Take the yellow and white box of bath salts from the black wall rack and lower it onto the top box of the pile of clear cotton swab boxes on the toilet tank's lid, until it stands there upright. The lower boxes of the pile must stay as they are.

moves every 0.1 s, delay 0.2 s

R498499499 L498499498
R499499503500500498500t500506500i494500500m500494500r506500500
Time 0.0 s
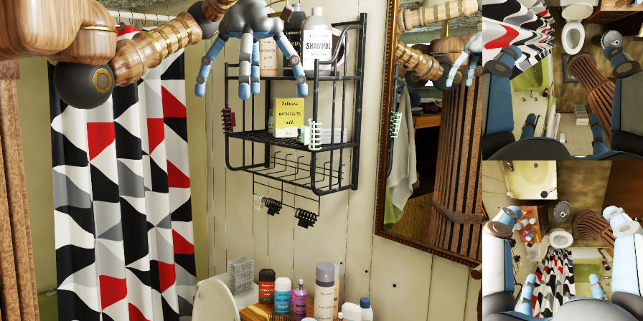C511 R505507480500600500401500512196t500390679i609500679m500609679r391500679e472459574 L374493621500600500599500488195t500610679i610500679m500390679r390500679e275453603

R500498509501501495500t500512500i489500500m500489500r511500500
R500496517501502491500t500511500i489500500m500489500r511500500
R501495526501503487500t500509500i489500500m500489500r511500500
R502494533501504485500t500506500i489500500m500489500r511500500 L497500500
R503494536501504484500t500505500i489500500m500489500r511500500e454519530
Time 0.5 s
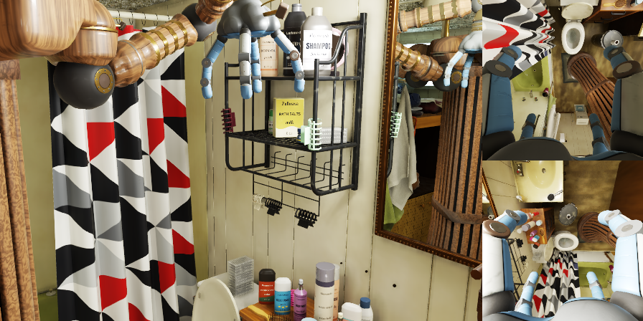C511 R507506486510599501402510514176t500402679i598500679m500598679r402500679e467461577 L374493621500600500599500488195t500610679i610500679m500390679r390500679e275453603

R504494538501504483500t500505500i489500500m500489500r511500500e451526530
R505494539501504483500t500507500i489500500m500489500r511500500e452537529
R505495541502504483500t500508500i489500500m500489500r511500500e451545527
R505496542502504483500t500508500i489500500m500489500r511500500e449552524
R504497544502504482500t500508500i489500500m500489500r511500500e447560519
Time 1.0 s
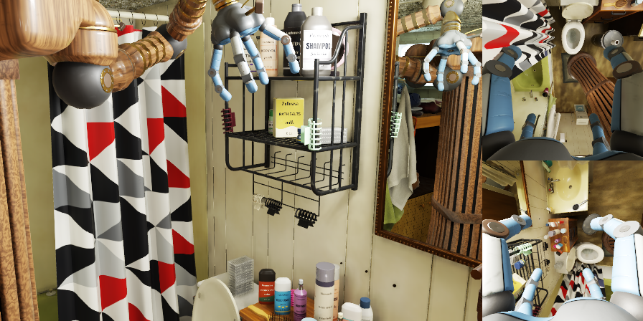C511 R511503508541591500411540522150t500412679i581500679m500581679r419500679e443473593 L374493622500600500599500488195t500610679i610500679m500390679r390500679e276453603

R502497547503504483500t500509500i489500500m500489500r511500500e447566514
R500499548503504484500t500509500i495500500m500495500r505500500e445565506
R499501546503504485500t500509500i495500500m500495500r505500500e442561500
R498502545504504486500t500509500
R496506546505503486500t500501499i495500499m500495499r505500499
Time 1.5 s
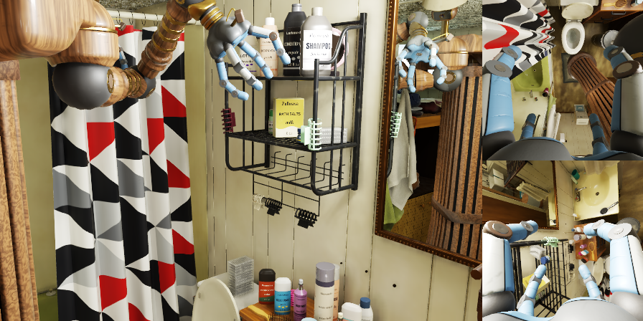C511 R514501537569572498432566533121t500427679i568500679m500568679r432500679e410510601 L374493622500600500599500488195t500610679i610500679m500390679r390500679e276453603

R494510546506502486500t500508499i485500498m500485498r515500498
R491514545507502486500t500504500i500500499m500500499r500500499
R488517543507501487500t500507499i495500499m500495499r505500499
R485520540508500487500t500500501i508500501m500508501r492500501
R484521536509499488500t500499500i505500501r495500501e477570452
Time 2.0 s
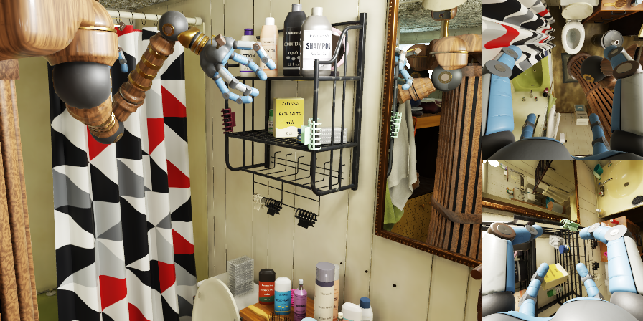C511 R511506561584554500452576543105t500435679i559500678m500559678r441500678e390541592 L373493621500600500599500488195t500610679i610500679m500390679r390500679e276453603

R483521532509498488500
R482521531510498488500
R486523534510498489500
R491523538510498489500
R500521542509499490500
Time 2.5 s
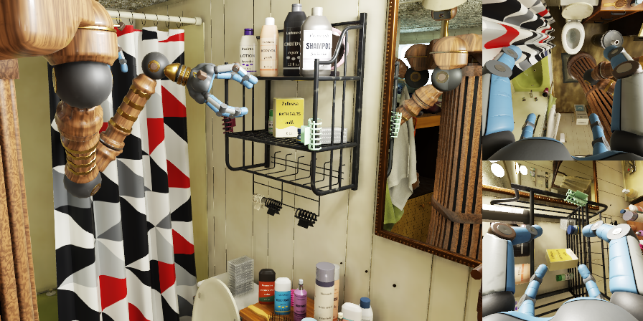C511 R502517582595531509470577556111t500435679i565500679m500565679r435500679e378578564 L373493621500600500599500488195t500610679i610500679m500390679r390500679e276453603

R510519544507500492500
R517517545506500494500
R520515543505500495500
R522511535503501496500
R522507527503501497500
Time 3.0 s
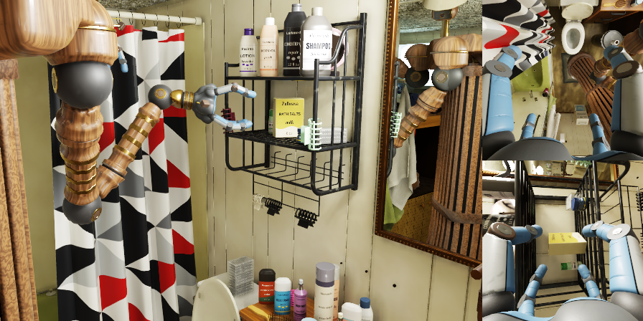C511 R507529609599512512483572567111t500435679i565500679m500565679r435500679e385593548 L374493622500600500599500488195t500610679i610500679m500390679r390500679e276453603

R519503516
R515499506
R509498500
hold
hold
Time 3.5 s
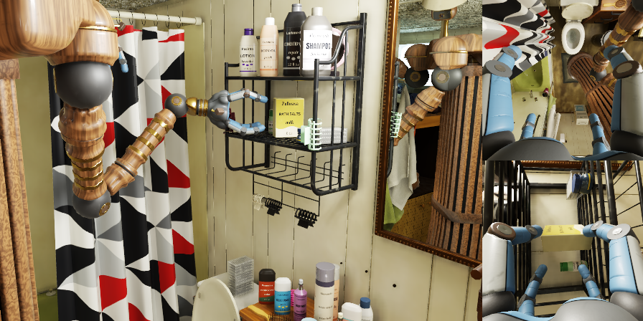C511 R516531619599510511486571569111t500435679i565500679m500565679r435500679e388591553 L373493622500600500599500488195t500610679i610500679m500390679r390500679e276453603

R499498499
hold
hold
hold
R499498497
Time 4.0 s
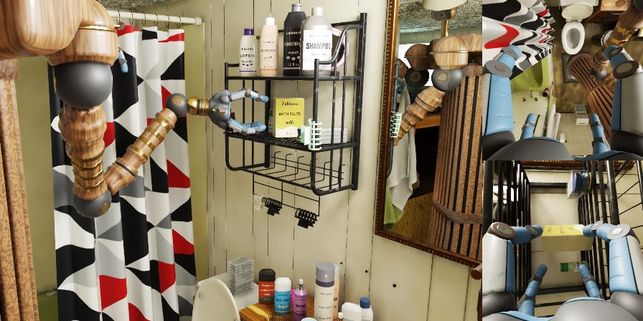C511 R516531619599510511485571569111t500435679i565500679m500565679r435500679e388590554 L373493622500600500599500488195t500610679i610500679m500390679r390500679e276453603

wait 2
R500499498
hold
R504500500t500501500i498500500m500498500r502500500
R512501503t500505500i493500499m500493499r507500499
R520501504t500501500i498500500m500498500r502500500
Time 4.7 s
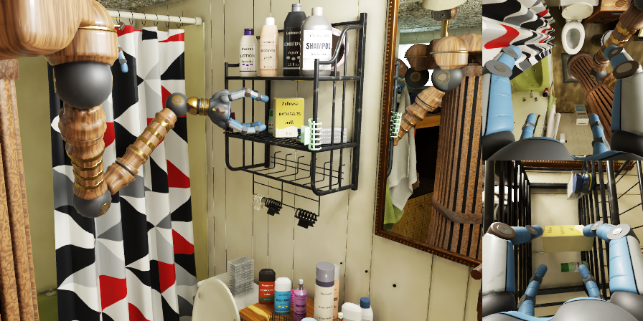C511 R516531618599510511485571569111t500435679i565500679m500565679r435500679e389590554 L373493621500600500599500488195t500610679i610500679m500390679r390500679e276453603

R527502505t500501500
R529503504501499500500t500499500i503500500r497500500
R527504502i502500500r498500500
R523502500
R518501500500499500500
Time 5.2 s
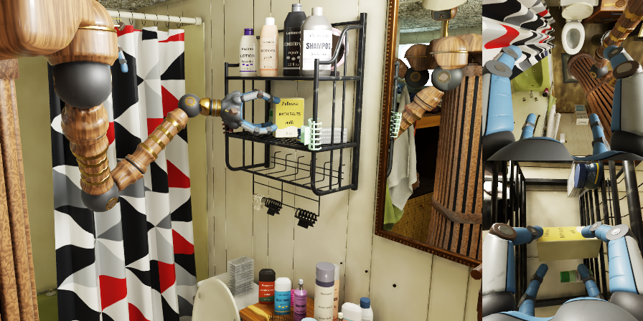C511 R528532622599510511485570570106t500437679i562500679m500563679r438500679e394587560 L373493622500600500599500488195t500610679i610500679m500390679r390500679e276453603

R514500499t500505500i495500500m500495500r505500500
R512499500
R508499500t500505500m500495500
R503499499t500505500i495500500m500495500r505500500
R500499498t500505500i495500500m500495500r505500500
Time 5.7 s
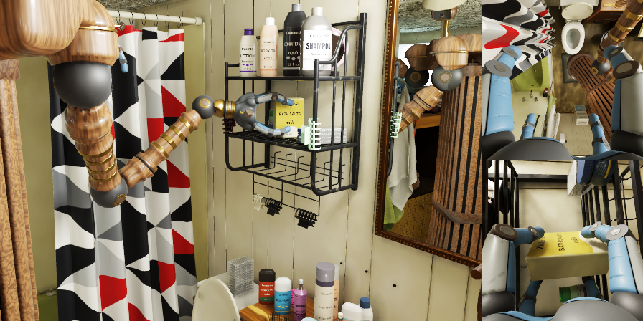C511 R538533623599510512485570570100t500440679i560500679m500560679r440500679e399585563 L374493621500600500599500488195t500610679i610500679m500390679r390500679e276453603

Rt500505500i495500500m500495500r505500500
Rt500505500i495500500m500495500r505500500
Rt500505500i495500500m500495500r505500500
Rt500505500i495500500m500495500r505500500
Rt500505500i495500500m500495500r505500500
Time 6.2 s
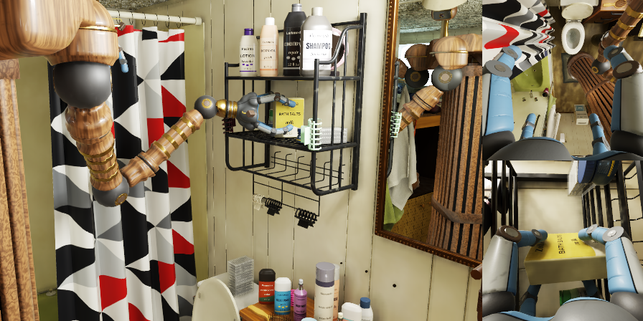C511 R539533623599510512485570570085t500448679i553500679m500552679r447500679e399585564 L374493621500600500599500488195t500610679i610500679m500390679r390500679e276453603

Rt500505500i495500500m500495500r505500500
Rt500499500i495500500m500495500r505500500
Rt500501500i499500500m500499500r501500500
Rt500507498i492500497m500491497r508500497
Rt500514496i483501494m500483494r517499494
Rt500518493i477501491m501476490r523499491
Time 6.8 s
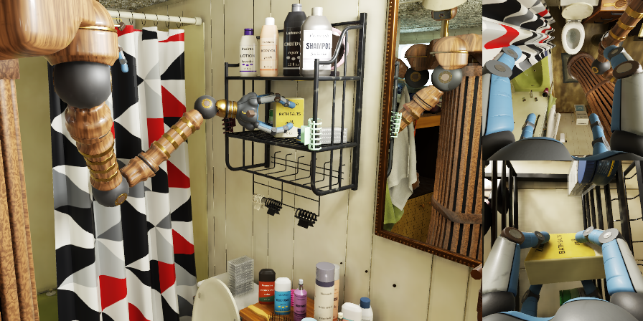C511 R539533623599510512484570570075t500452679i548499679m500547679r453500679e399585563 L374493621500600500599500488195t500610679i610500679m500390679r390500679e276453603

Rt500516494m503479492
Ri482504494m505482493r519496493
Rr518494494
R499498499i484506495m506483494r518492494
R499496499i484507494
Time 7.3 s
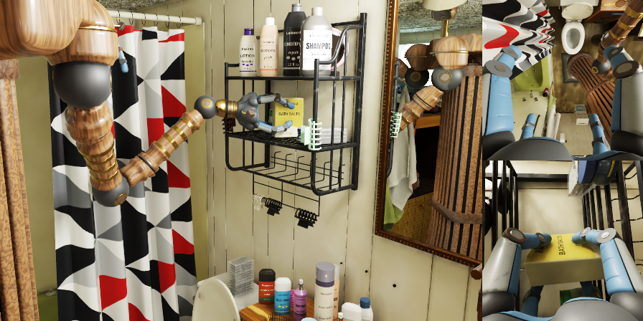C511 R539533623599510512485570570065t500457678i541497677m497541677r458503677e399585563 L374493621500600500599500488195t500610679i610500679m500390679r390500679e276453603

R499494499
R499492498m507482493r517490493
R498490497
R498490497i484508494r517489493
hold
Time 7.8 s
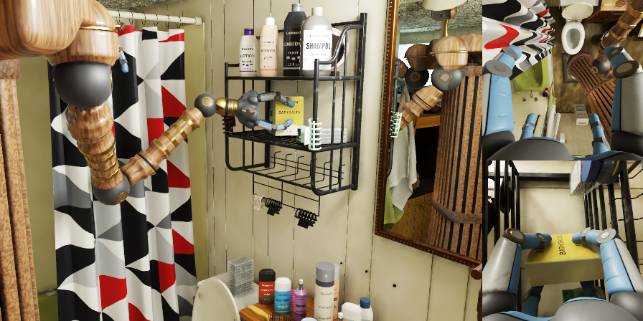C511 R539531623599510512484570569065t500457678i542497677m497542677r458503677e399583565 L374493622500600500599500488195t500610679i610500679m500390679r390500679e276453603

Ri484509494m508482493r517488493
hold
Rm509482493r517486493
R495498497
R485496493500499499500i484510494r517485493
R474494485499499498500
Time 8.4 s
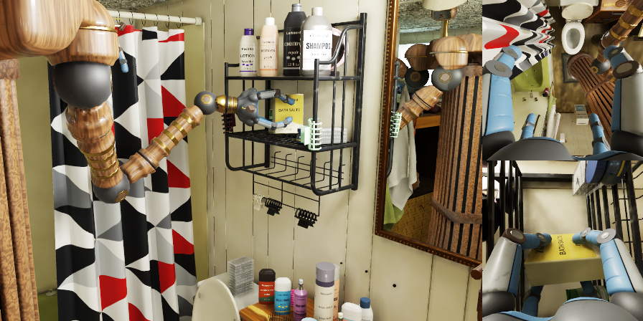C511 R539530623599510512484570570065t500457678i542497677m497542677r458503677e399583566 L374493622500600500599500488195t500610679i610500679m500390679r390500679e276453603

R466493474498499497500
R462492467497498496500i484511494m511482493
R459492464497498497500
R457494466498499498500
R454497473i483512493r517485493
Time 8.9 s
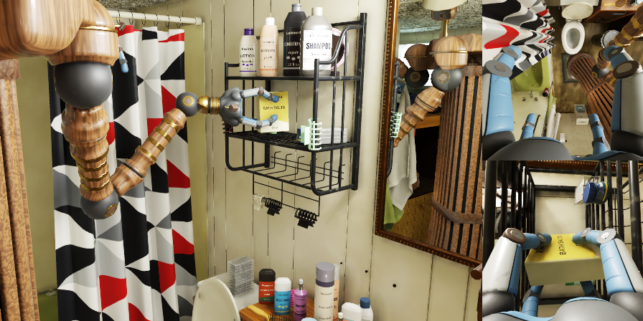C511 R523527611599506515486573567065t500457678i542498677m497542677r458503677e394592554 L374493621500600500599500488195t500610679i610500679m500390679r390500679e276453603

R451500482501502501500
R449504491502502503500i483513493m512482493
R448509498502502504500
R449515504502503504500
R454522509502503504500
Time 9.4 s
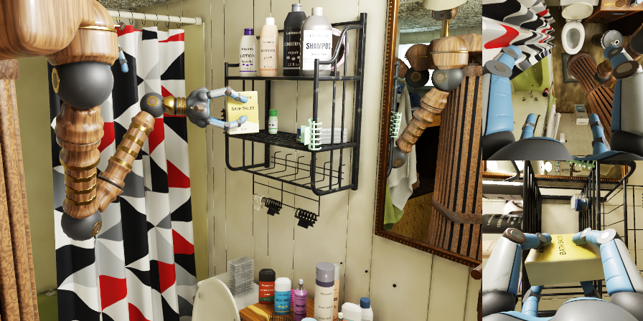C511 R494528601599507516484572568065t500457678i542498677m497542677r458503677e385602533 L374493622500600500599500488195t500610679i610500679m500390679r390500679e276453603

R460530513i483514493m513482493
R467537516
R474542518500500500500
R478544519m514481492
R481546519500499501500
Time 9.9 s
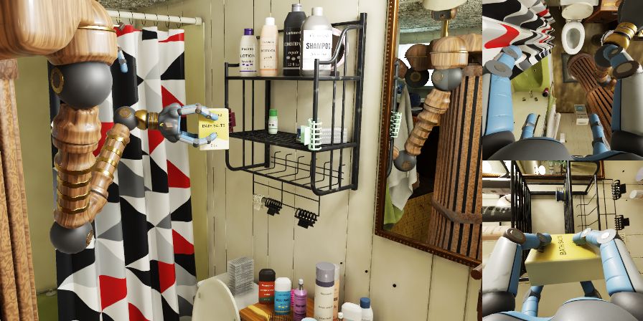C511 R474544608599509514484570569065t500457678i542498677m497542677r458503677e384605523 L373493621500600500599500488195t500610679i610500679m500390679r390500679e276453603

R484546519
R486546519499498501500
R488547520
R490547520500498501500
R494547520500497501500
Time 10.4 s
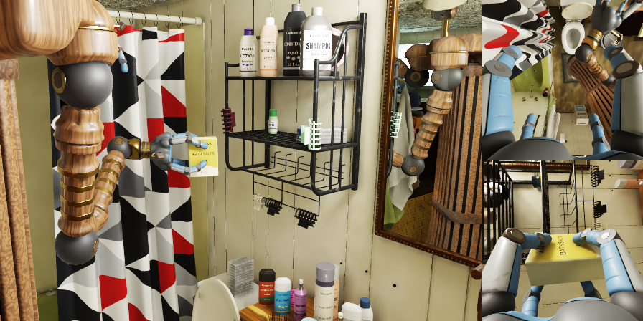C511 R464570619598509516483571569065t500457678i542498677m498542677r458503677e391609514 L373493622500600500599500488195t500610679i610500679m500390679r390500679e276453603

R498547520500496501500
R502546521500495501500
R507545522500494501500
R513544523500493501500
R518541524499492501500
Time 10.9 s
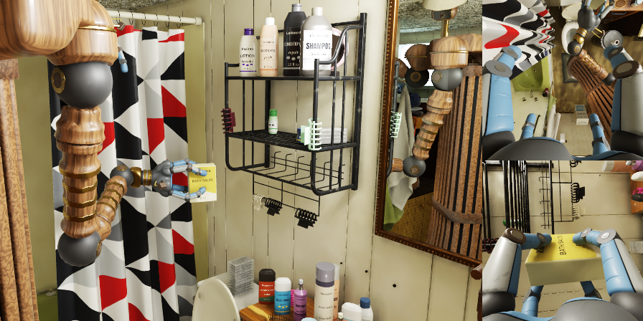C511 R463599633597509523478570568065t500457678i542498677m498542677r458503677e394610514 L373493622500600500599500488195t500610679i610500679m500390679r390500679e276453603

R523538524499491501500
R527535525500490500500
R531532525500489500500
R533530525500488501500
R534528525500487501500
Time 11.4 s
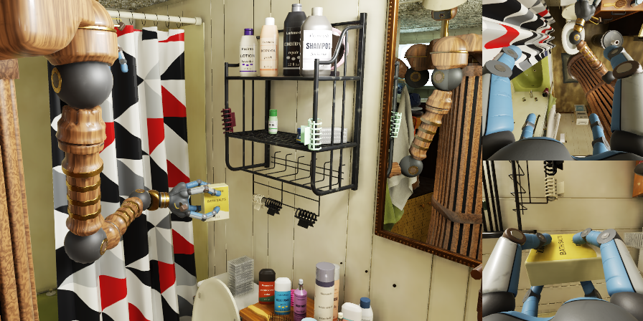C511 R475619647593509536469571563065t500457678i542498677m498542677r458503677e396609517 L373493622500600500599500488195t500610679i610500679m500390679r390500679e276453603

R534528524500486501500
R532529522500487500500
R528530519500488500500
R521528514500490501500
R512522507500494501500
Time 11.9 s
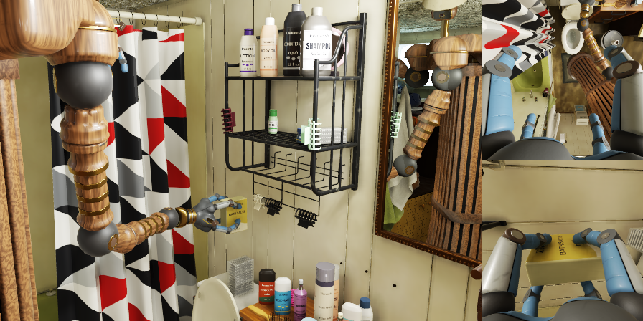C511 R494639663582509557454571554065t500457678i542498677m498542677r458503677e403607526 L374493622500600500599500488195t500610679i610500679m500390679r390500679e276453603

R505512502500497500500
R501502500
hold
hold
hold
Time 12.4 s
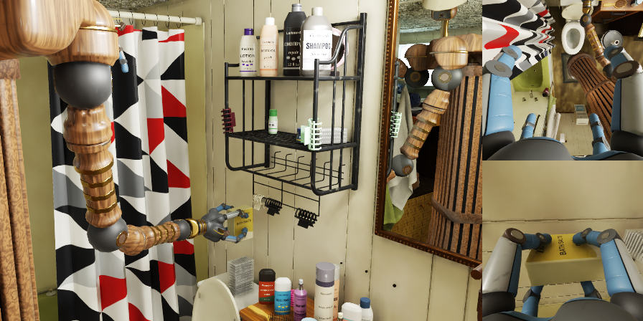C511 R497647666578510562451570551065t500457678i542498677m498542677r458503677e407607529 L374493621500600500599500488195t500610679i610500679m500390679r390500679e276453603

hold
hold
hold
R499497499
hold
Rt499514494m515481492
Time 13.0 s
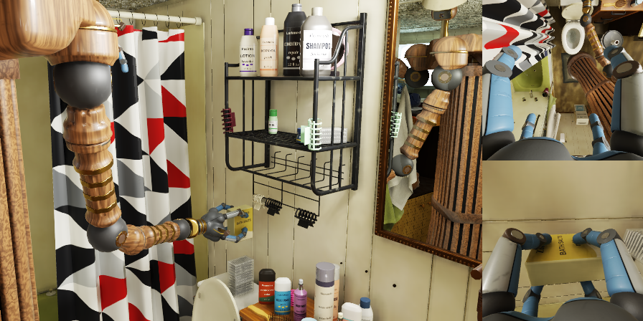C511 R497646666578510562451570551065t500457678i542498677m498542677r458503677e407607529 L374493622500600500599500488195t500610679i610500679m500390679r390500679e276453603

hold
R499498498
R499502498e499503505 L499503498e502507501
R499510498e499511505 L499511498e502515501
R499518499e500517505 L499519498e501522501
R500523499e502519506 L499524499e501525502
R499524499e502519506 L499526499e501526502
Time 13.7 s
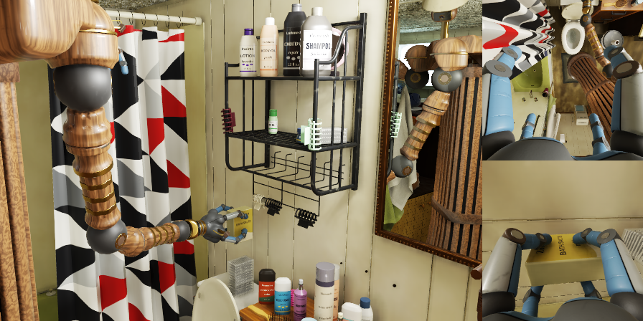C511 R497649666578510562451570551065t500457677i542498677m498542677r458503677e406609529 L374496621500600500599500488195t500610679i610500679m500390679r390500679e276456603

R499521498e501519504 L499523498e501524502
R499517498e500519504 L499519497e501522501
R499512498e499519503 L499513497e503520500
R498505498e499512503 Le503513500
L499500498
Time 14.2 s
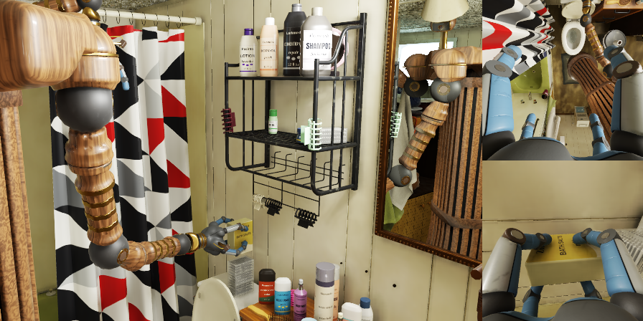C511 R497662666578510562451570551065t500457677i542498677m498542677r458503677e406621530 L374509622500600500599500488195t500610679i610500679m500390679r390500679e275468603

hold
hold
hold
R500504499
R501509498
